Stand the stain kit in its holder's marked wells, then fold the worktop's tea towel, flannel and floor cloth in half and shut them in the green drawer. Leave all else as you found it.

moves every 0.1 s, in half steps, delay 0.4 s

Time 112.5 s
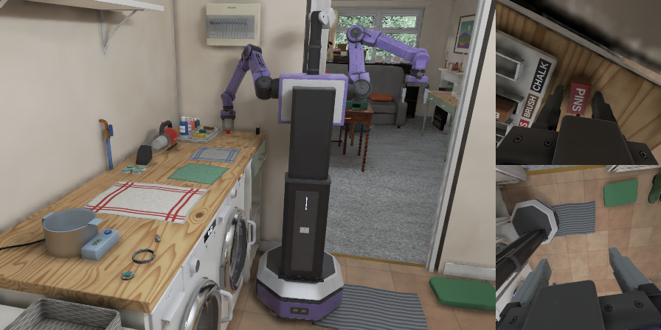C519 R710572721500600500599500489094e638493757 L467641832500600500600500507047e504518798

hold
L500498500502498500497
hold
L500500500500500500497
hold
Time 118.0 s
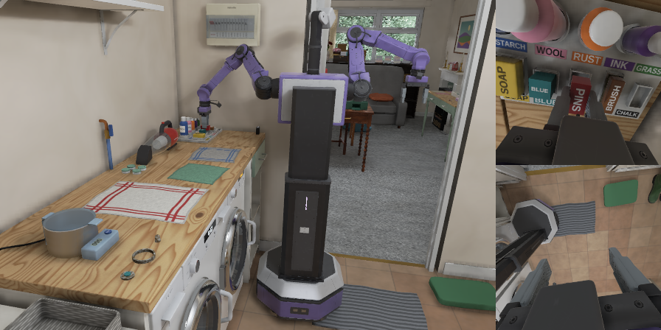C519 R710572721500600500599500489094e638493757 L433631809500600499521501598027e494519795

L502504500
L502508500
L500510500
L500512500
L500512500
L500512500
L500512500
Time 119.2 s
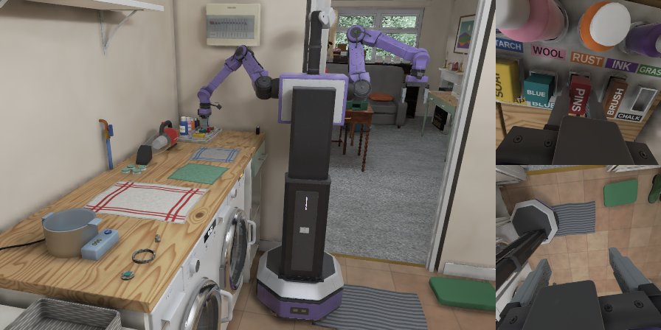C519 R710572721500600500599500489094e638493757 L434634810500600499521501598027e492521796

L502508500
L500506500
L500504500
hold
hold
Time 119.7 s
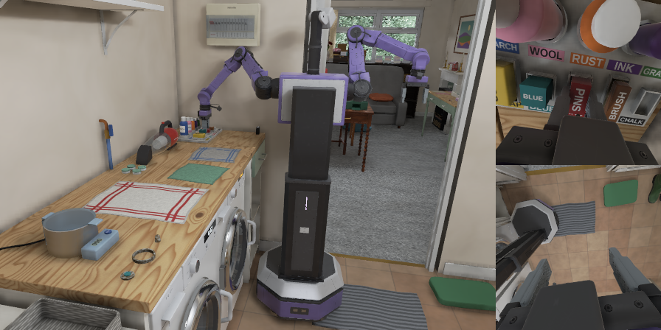C519 R710572721500600500599500489094e638493757 L434637810500600499521501598027e491522796

L500502500500498500513
hold
hold
hold
hold
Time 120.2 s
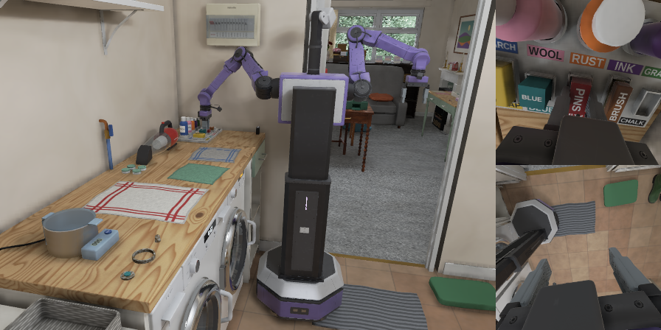C519 R710573721500600500599500489094e638493757 L434637810500600500521500598039e491522796

hold
L500480498
L500458498
L502430500
L506416501500504500500
L520424504500512500500
L537444506500524500500e545462488
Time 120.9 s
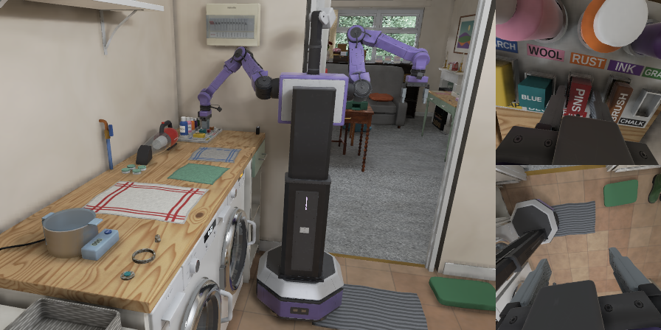C519 R710572721500600500599500489094e638493757 L434635809500600500520500598040e492521796

L553470511500536500500e545470492
L562486514500542500500
L566496516500544500500
L568498515498544500500
L570500515498546498500
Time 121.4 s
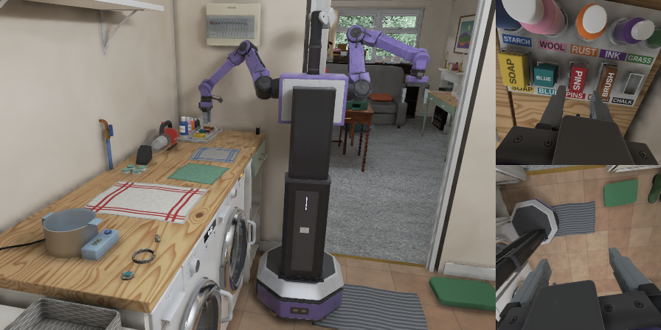C519 R710573721500600500599500489094e638493757 L437622810500600500528500596040e501512792

L570500515500546498500
L570500515500546498500
L570500515500544500500
L570500515500544500500e539484490
L570500515500544500500
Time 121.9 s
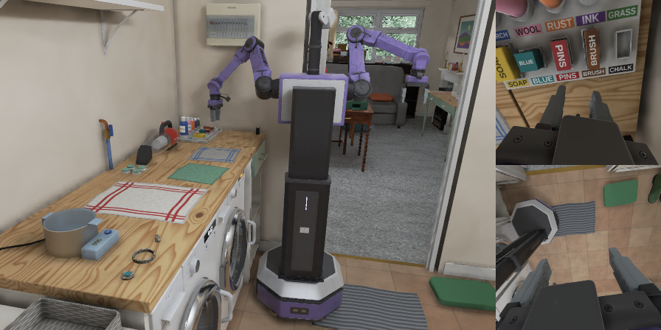C519 R710572721500600500599500489094e638493757 L453621814500600500560501580040e509507790

L570500515500544500500
L570500515500544500500
L570500515500546498500
L570500515500546498500
L570500517500546498500
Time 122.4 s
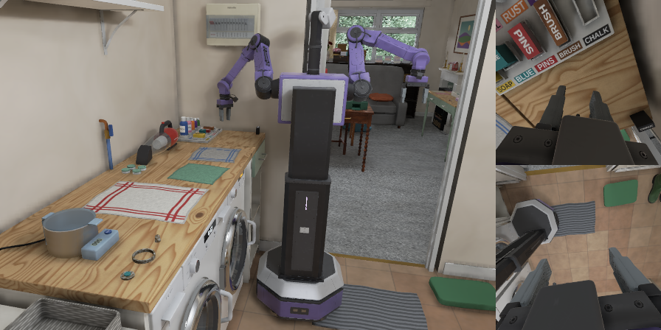C519 R710572721500600500599500489094e638493757 L466621816500600500581501559040e516504787

L570500515500544500500
L570500515500544500500
L570500515500544500500e533494487
L570500515500544500500e531496489
L570502517500544500500e529498491
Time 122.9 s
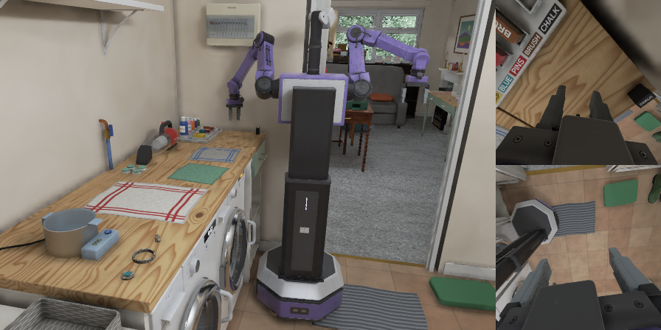C519 R710572721500600500599500489094e638493757 L481621820500600500596500529040e522501784

L578508520500536498500e530500495
L589516521500528498500e536506502
L591524523500518498500
L585526522500512500500
L568522517
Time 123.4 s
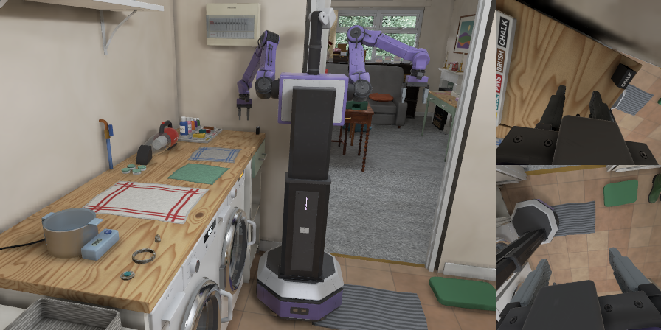C519 R710572721500600500599500489094e638493757 L497621823499600500600501495040e529500782

L552518513500504500500
L531510507
hold
hold
hold
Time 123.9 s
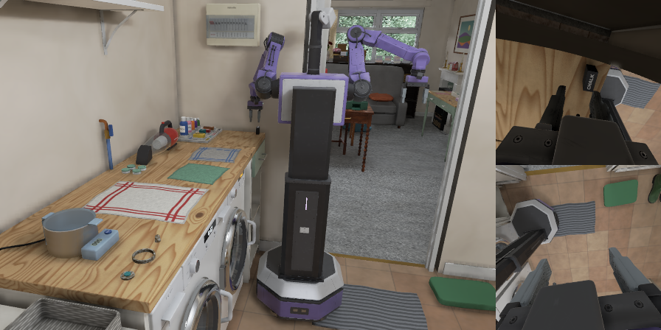C519 R710573721500600500599500489094e638493757 L513625827499600500599501486040e537503784

L500522502502500498500
L501544506
L498564504502498498500
L498564504
L498548500
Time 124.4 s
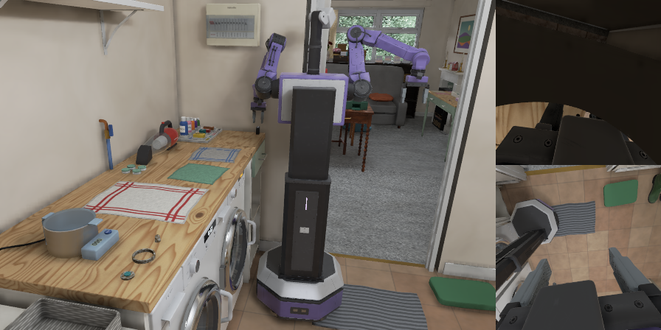C519 R710572721500600500599500489094e638493757 L515627828500600500599500485040e537503784

hold
hold
hold
hold
hold
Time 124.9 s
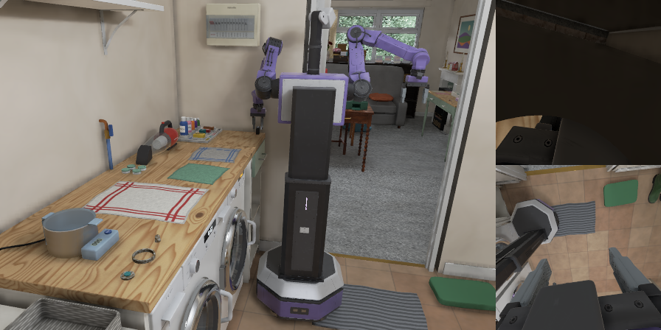C519 R710572721500600500599500489094e638493757 L515638829501600500599499486040e533509792

L500500502500500500497
hold
L500500500500500500497
hold
L500500500500500500497
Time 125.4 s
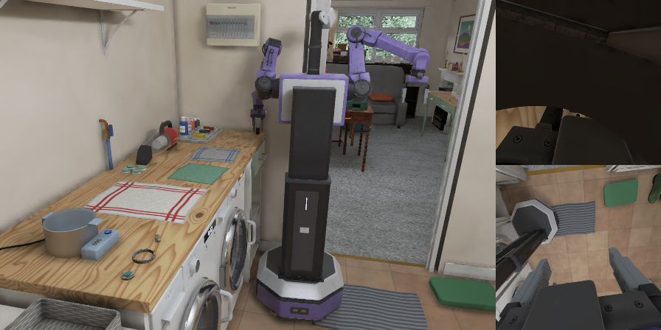C519 R710572721500600500599500489094e638493757 L515638828501600501599499486040e533509792

hold
L500500500500500500497
hold
L500500498500500500497
hold
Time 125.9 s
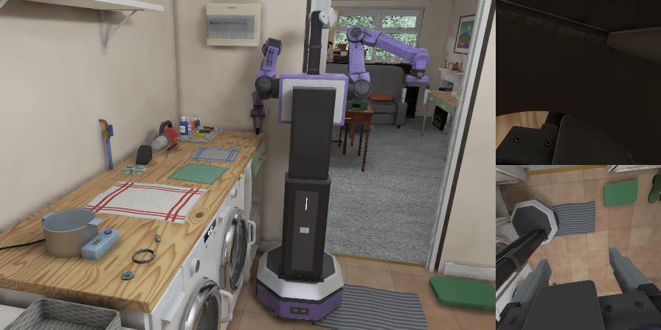C519 R710572721500600500599500489094e638493757 L515638829501600501599499486031e533509792

L500498500500500500497
hold
L500500500500500500497
L500500500
L500500500500500500497
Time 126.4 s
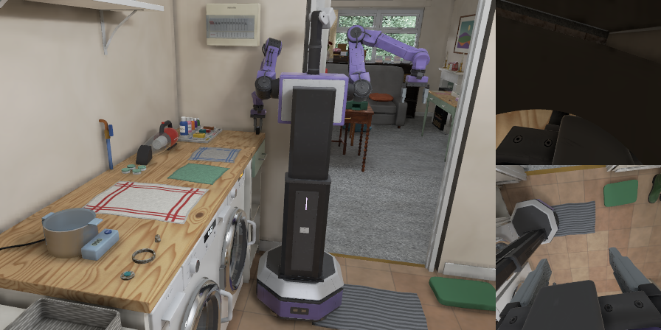C519 R710572721500600500599500489094e638493757 L515638828501600501599499486022e533509792

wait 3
L498480496500500500497
L493460493
L485432487e515462452
L477420486500498500500
L465428487500486500500
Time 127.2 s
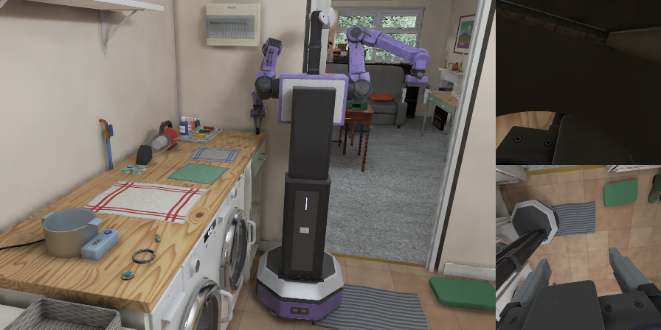C519 R710572721500600500599500489094e638493757 L515637828501600501599499486019e533509792

L453450493500472500500
L441472498498460500500
L432486501498456500500
L428490503498454500500
L426492501500454500500
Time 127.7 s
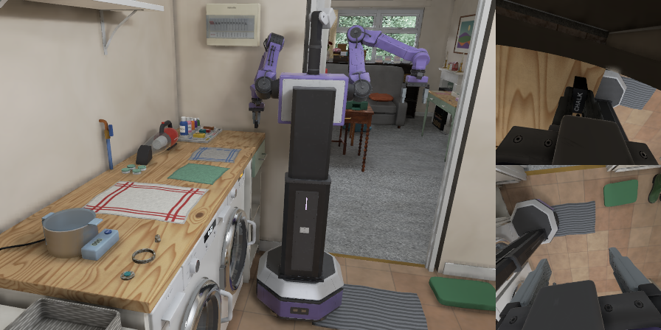C519 R710573720500600500599500489094e638493757 L511624826501600501600499490019e535501782

L428492501500454500500
L428490501500456502500
L428492501500456502500e482512520
L426492501500456502500e482514520
L426492503500454500500
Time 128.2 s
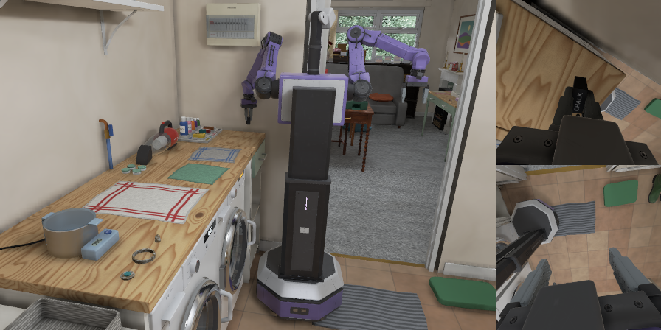C519 R710572721500600500599500489094e638493757 L495621827501600500597499525019e530502785

L426492505500454500500
L425494509500454500500
L421496514500454500500
L418498520500454500500
L416500522500456500500
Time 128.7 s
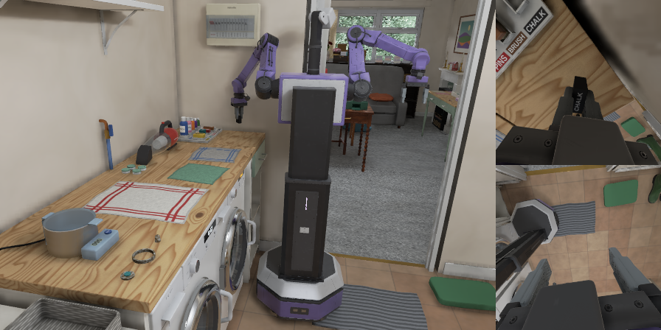C519 R710573721500600500599500489094e638493757 L482620827500600500585500553019e525505789

L414500525500456502500
L416500526500456502500e459540530
L416500526500454500500e459542528
L416498524500454500500
L416500524500454500500
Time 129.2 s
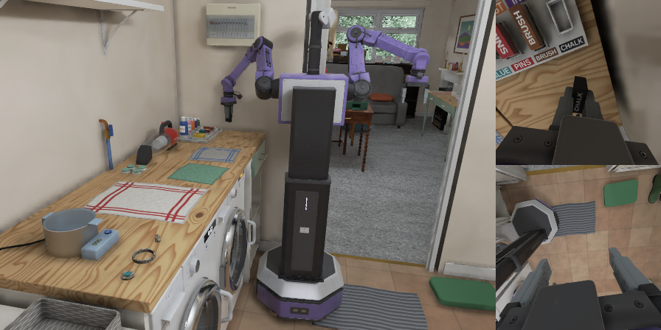C519 R710572721500600500599500489094e638493757 L465619831501600500563500577019e516510794

L422504524500456502500
L435520518500466502500
L455538512502476502500
L477546506
L490544503
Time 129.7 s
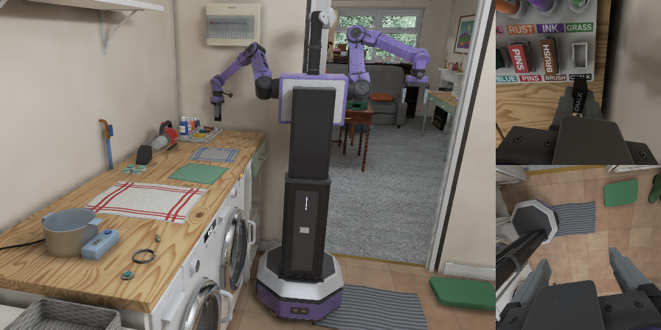C519 R710572721500600500599500489094e638493757 L445619837500600500531500595019e506519799

L498530502500498500500
hold
hold
hold
hold
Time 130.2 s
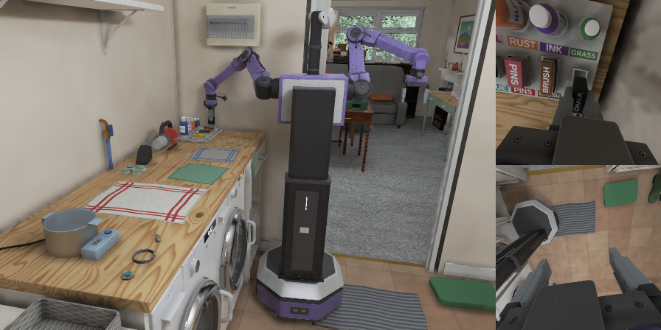C519 R710572721500600500599500489094e638493757 L440627839500600500521500598019e500526802

L500500500
L500502500
L500504500
L500508500
L500510500
L500512500
L502512500
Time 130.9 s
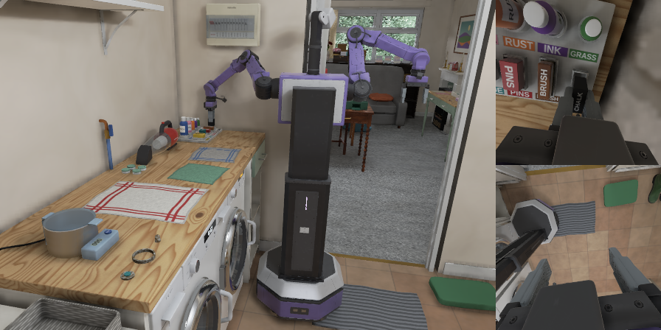C519 R710572721500600500599500489094e638493757 L440628839500600500521500598019e500527802

L502512500
L500510500
L500510500
L500512500
L500512500
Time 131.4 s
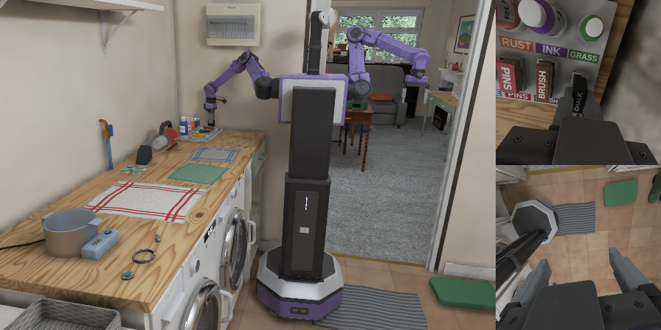C519 R710572721500600500599500489094e638493757 L440630839500600500521500598019e499528803

L500512500
L500510500
L502508500
L502506500
hold
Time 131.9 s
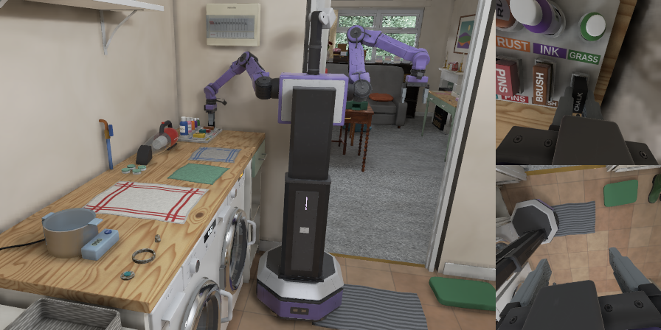C519 R710572721500600500599500489094e638493757 L440633839500600500521500598019e499530803

L500504498
hold
L500500500500500500500
hold
hold
